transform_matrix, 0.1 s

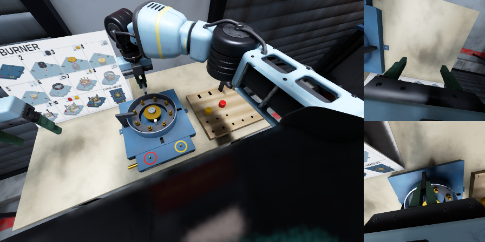R 628 -24 93, 0 0 -100, 0 -100 0, 10. L 479 303 137, 0 0 -100, 1 100 0, 87. Base. Head -22 58. Camera 184 -26 454, 49 -20 -85, -37 -93 0
right matrix: 1.000 0.000 -0.003 0.628 0.000 -1.000 0.001 -0.024 -0.003 -0.001 -1.000 0.093; gripper: 0.010
left matrix: -1.000 0.007 -0.003 0.479 0.007 1.000 -0.003 0.303 0.003 -0.003 -1.000 0.137; gripper: 0.087
base: 0.000 0.000 0.000
head: -0.384 1.011

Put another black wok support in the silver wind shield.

right matrix: 1.000 0.000 -0.003 0.627 0.000 -1.000 0.002 -0.025 -0.003 -0.002 -1.000 0.093; gripper: 0.000
left matrix: -1.000 0.007 -0.003 0.479 0.007 1.000 -0.003 0.303 0.003 -0.003 -1.000 0.136
head: -0.382 1.011
